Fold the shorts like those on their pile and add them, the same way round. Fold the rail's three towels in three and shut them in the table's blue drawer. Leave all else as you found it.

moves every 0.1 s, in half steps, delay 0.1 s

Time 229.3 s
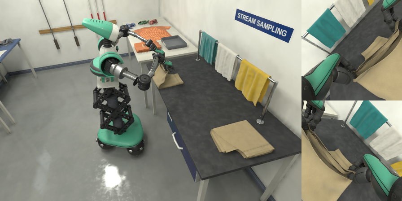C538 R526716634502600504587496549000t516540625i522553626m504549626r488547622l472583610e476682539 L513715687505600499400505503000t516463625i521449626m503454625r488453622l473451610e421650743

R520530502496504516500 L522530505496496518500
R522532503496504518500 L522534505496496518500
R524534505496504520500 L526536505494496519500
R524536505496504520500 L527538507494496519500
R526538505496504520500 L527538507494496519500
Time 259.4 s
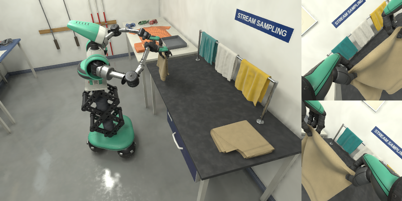C538 R521676629529594517582467547003t519533625i522552626m508550626r488545620l472585610e455671536 L510674677533594499406533503002t518463624i521445626m509446627r487453621l472451609e401643730

hold
B499499500
B499496500
B500492501
B500488501
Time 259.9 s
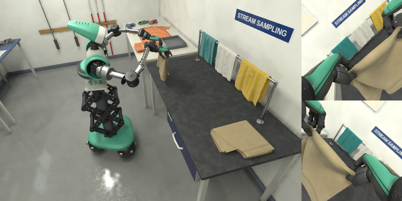C538 R521676628529594517582467547003t519533625i522552626m508550626r488545620l472585610e455671536 L509674677533594499406534503002t518463624i521445626m509446627r487453621l472451609e401643729

B499485501
B499481501
B500478501
B499475502
B499471502
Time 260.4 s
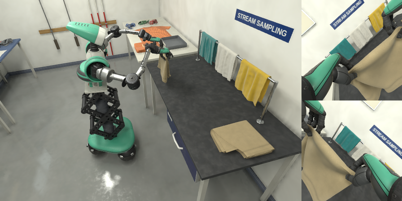C538 R523676619529594517581466548003t519533625i522552626m508550626r488545620l472585610e457671528 L511674668534594499406534503002t518463624i521445626m509446627r487453621l472451609e402643721

B499467502
B499464502
R500498496 B499462503
B499458503
B499455503
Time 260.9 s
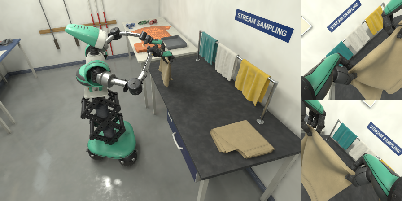C538 R527676603529594517581467548003t519533625i522552626m508550626r488545620l472585610e461671511 L515674651533594500406533502002t518463624i521445626m509446627r487453621l472451609e405643704

B498453503
B498450503
B498447504
B499445504
B499443504
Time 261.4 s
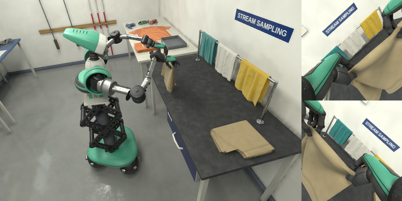C538 R532676580528594518580466549003t519533625i522552626m508550626r488545620l472585610e468671488 L520674628534594500406534501002t518463624i521445626m509446627r487453621l472451609e410643680

B498441504
B498439504
B498437504
B498435504
B498434504
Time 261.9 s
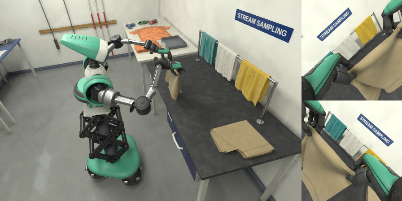C538 R540676551528594518580467551003t519533625i522552626m508550625r488545620l472585610e477671459 L527674599533594500406533499002t518463624i521445626m509446627r487453621l472451609e416643650

B498433504
B498432505
B498432505
B498431505
B498430504
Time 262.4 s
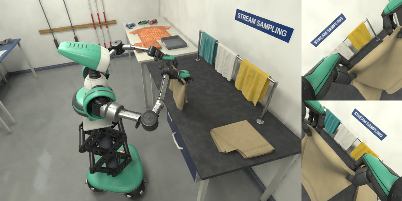C538 R549676519528594519579467552003t519533625i522552626m508550625r488545620l472585610e487671427 L535674567533594501406533498002t518463624i521445626m509446627r487453621l472451609e423643617

B498430504
B498430505
B498430505
B498430505
B498431504
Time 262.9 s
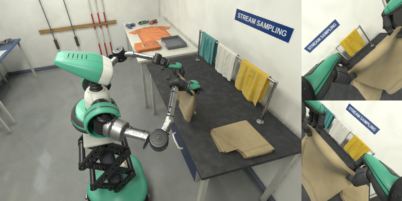C538 R559676487527594519578467553003t519533625i522552626m508550625r488545620l472585610e498671393 L544674534533594502406533496002t518463624i521445626m509446627r487453621l472451609e431643582

B498432505
B498433504
B498434504
B498435504
B498436505
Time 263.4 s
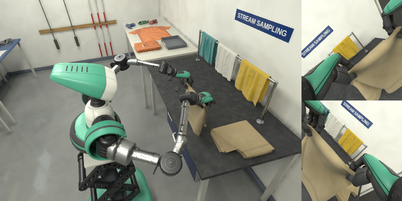C538 R568676455527594520577467554003t519533625i522552626m508549625r488545620l472585610e510671361 L553674503533594502406533495002t518463624i521445626m509446627r487453621l472451609e439643549

B498438504
B498440504
B499442504
L498498502 B499444504
B498447503
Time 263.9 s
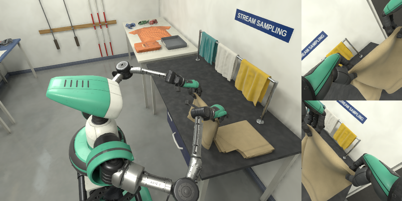C538 R578676428527594520576466555003t519533625i522552626m508549625r488545620l472585610e521671332 L561674475533594503406533493002t518463624i521445626m509446627r487453621l472451609e447643518

B498449503
B499451503
B499454503
B498457503
B499460503
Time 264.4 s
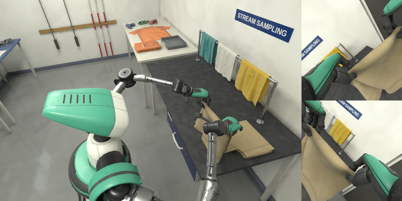C538 R586676405527594520576467556003t519533625i522552626m508549625r488545620l472585610e530671308 L569674452533594503406533492002t518463624i521445626m509446627r487453621l472451609e454643494

B499463503
B499466502
B499469502
B499473502
B499477502
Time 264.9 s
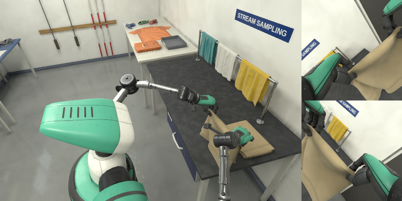C538 R591676389526594521575466557003t519533625i522552626m508549625r488545620l472585610e537671291 L574674436533594503406533491002t518463624i521445626m509446627r487453621l472451609e459643476

R498498502498500500500 B499480501
B500483501
B500487501
B500491501
B499494500
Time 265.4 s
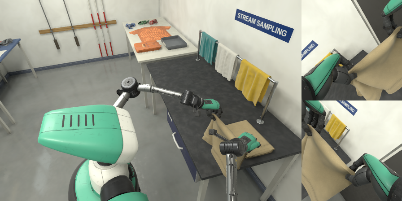C538 R594676381526594520575467557003t519533625i522552626m508549625r488545620l472585610e540671282 L577674428533594504406533491002t518463624i521445626m509446627r487453621l472451609e462643467

hold
hold
hold
hold
hold
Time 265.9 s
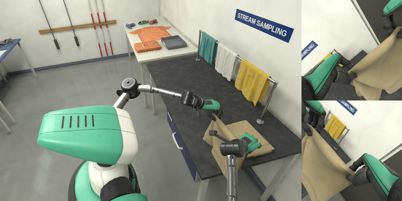C538 R594676381526594520575467558003t519533625i522552626m508549625r488545620l472585610e541671281 L577674427533594503406533491002t518463624i521445626m509446627r487453621l472451609e462643465

hold
hold
hold
hold
hold
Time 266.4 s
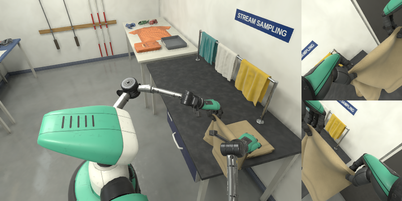C538 R594676381526594520575467558003t519533625i522552626m508549625r488545620l472585610e541671281 L577674427533594503406533491002t518463624i521445626m509446627r487453621l472451609e462643465

hold
hold
hold
hold
hold
